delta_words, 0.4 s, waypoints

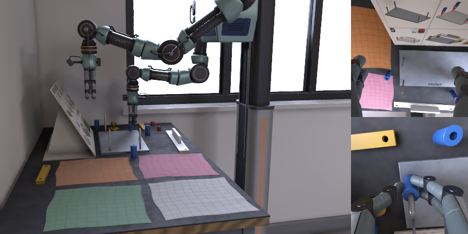R -207 367 1737, -3 100 -2, 22 -2 -98, 12, tips 0 -15 145, 12 10 145, -12 18 146. L -324 185 1402, 0 100 0, -22 0 98, 126, tips 0 75 145, 12 -74 147, -12 -74 147. Base. Camera 426, 0 19 98, 100 -1 0

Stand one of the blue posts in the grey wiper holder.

R right 1 down 11 close 12t500509497i500497499m500488495 L right 0 B500500500
